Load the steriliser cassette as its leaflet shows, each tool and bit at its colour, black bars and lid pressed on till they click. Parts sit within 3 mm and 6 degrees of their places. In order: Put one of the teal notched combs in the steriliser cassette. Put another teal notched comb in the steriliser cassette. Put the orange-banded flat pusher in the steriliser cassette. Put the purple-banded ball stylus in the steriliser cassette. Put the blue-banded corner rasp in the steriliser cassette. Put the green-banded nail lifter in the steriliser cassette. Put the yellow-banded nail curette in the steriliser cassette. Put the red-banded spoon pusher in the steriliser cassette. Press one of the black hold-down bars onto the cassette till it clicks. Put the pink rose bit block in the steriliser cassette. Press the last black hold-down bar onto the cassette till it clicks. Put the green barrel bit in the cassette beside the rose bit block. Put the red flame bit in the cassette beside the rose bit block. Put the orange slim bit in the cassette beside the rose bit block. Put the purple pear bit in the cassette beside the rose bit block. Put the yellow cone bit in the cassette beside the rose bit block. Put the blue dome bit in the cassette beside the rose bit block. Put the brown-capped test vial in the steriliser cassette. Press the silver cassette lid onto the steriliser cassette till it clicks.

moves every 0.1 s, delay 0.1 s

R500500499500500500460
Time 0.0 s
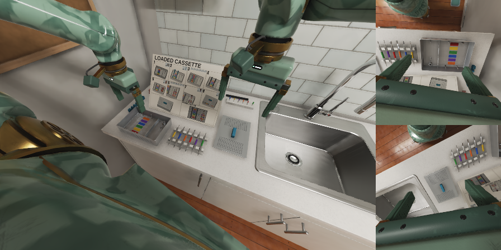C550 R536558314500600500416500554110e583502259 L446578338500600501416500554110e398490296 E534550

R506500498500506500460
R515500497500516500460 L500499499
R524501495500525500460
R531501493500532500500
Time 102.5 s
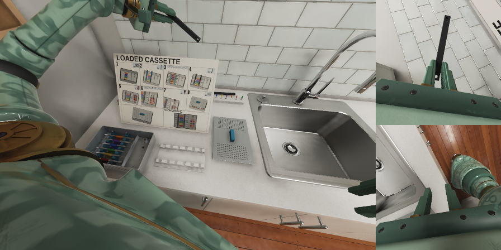C550 R589577261500600500461500408030e629535201 L485521386571530564450585515012e393538316 E534550

L493522481491505505500
L489533471486508508500
L487542463483510511500
L486546459481511513500
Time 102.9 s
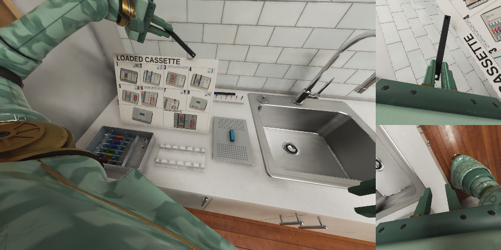C550 R589577261500600500461500408030e629535201 L482532377572546552443582507012e389536311 E534550

L485547458481512514500
L484548457481512514500
L483547457481512515500
L482547457481512515500
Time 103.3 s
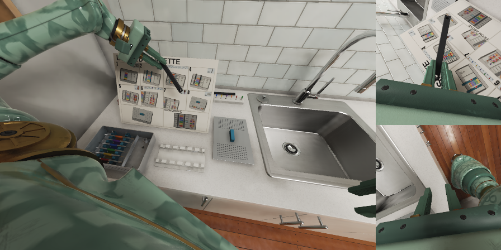C550 R589577261500600500461500408030e629535201 L477550361568567528430572497012e383532304 E534550

L482546457481512516500
L481545457482512516500
L477544459483512516500
L468541463483512517500
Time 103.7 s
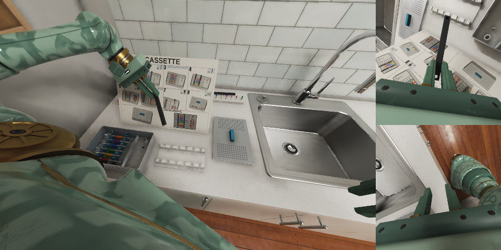C550 R589577261500600500461500408030e629535201 L468573341551586493414550494012e382530302 E534550

L458537468483512518500e499500499
L450531474484511518500e499500498
L445526480484511518500
L441522484484512518500
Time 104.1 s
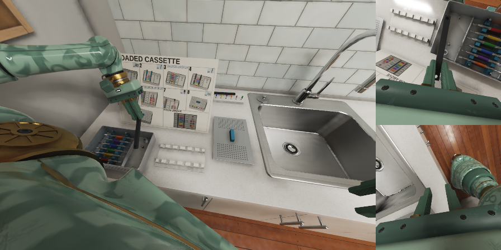C550 R589576261500600500461500408030e629535201 L450588328525590465404527500012e382529301 E534550

L440520487486512518500
L445516490488510517500
L451513492491508514500
L461511494495505508500
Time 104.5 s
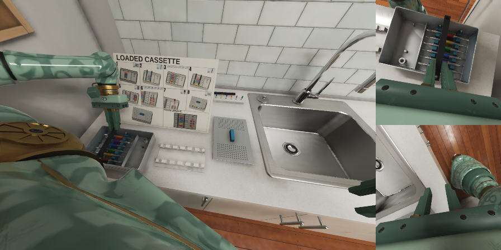C550 R589577261500600500461500408030e629535201 L426596323497584446401504512012e382528301 E534550

L472508496
L485504497
L495501499
hold
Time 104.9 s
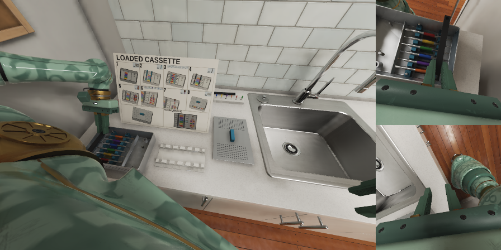C550 R589576261500600500461500408030e629535201 L416599321492582443401500514012e382525299 E534550

hold
hold
hold
L500500499
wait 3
L501500502
L502500504
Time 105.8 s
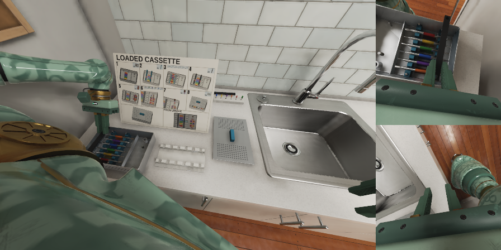C550 R589577261500600500461500408030e629535201 L416599321492582443401500514012e382525299 E534550

L503500504
L502501503
L501503502
L500505501
